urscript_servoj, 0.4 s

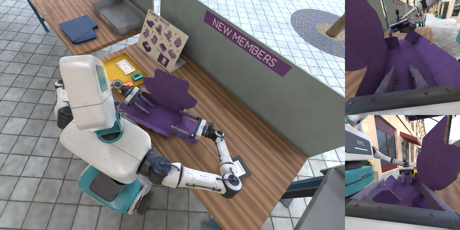R joints 71 74 -95 98 -4 67 -101, 388 -172 102, -6 100 -6, 98 5 -19, 128. L joints 53 56 -71 110 -55 41 -68, 408 35 18, 2 -91 -42, -100 -2 0, 50. Torso joints 224. Base. Camera -86 -295 986, 48 16 -86, 47 -88 10
servoj([1.2411, 1.2947, -1.6552, 1.7181, -0.0647, 1.1771, -1.7616]) # right
rq_move(1) # right
servoj([0.9194, 0.9848, -1.2354, 1.9158, -0.9607, 0.7243, -1.1915]) # left
rq_move(155) # left
set_torso([0.224])
set_base([0.000, 0.000, 0.0000])

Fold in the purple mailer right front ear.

servoj([1.1989, 1.2786, -1.6510, 1.6957, -0.0673, 1.1772, -1.8619]) # right
rq_move(35) # right
servoj([0.9292, 0.9772, -1.2663, 1.9054, -1.0073, 0.7279, -1.1664]) # left
set_torso([0.223])
set_base([0.000, 0.000, -0.0001])
